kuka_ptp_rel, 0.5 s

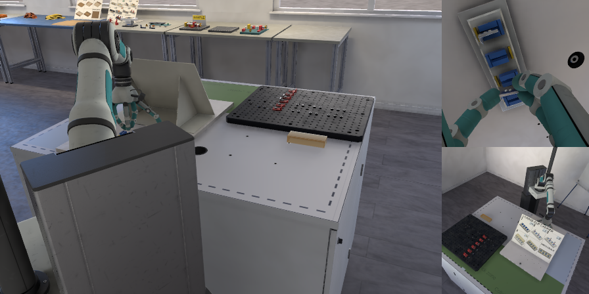R joints 28 47 67 2 75 -80, 623 -290 58, -12 10 -99, 62 78 0, 147, tips 0 -118 127, 9 -4 147, 6 7 147, -69 95 130, -23 -7 146. Torso joints 713. Base. Camera -654 167 624, 74 -50 -45, -58 -82 -4

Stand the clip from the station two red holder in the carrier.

PTP_REL {A1 0.40, A2 1.15, A3 0.23, A4 1.05, A5 -1.73, A6 -0.47}
GRIP(145.4)
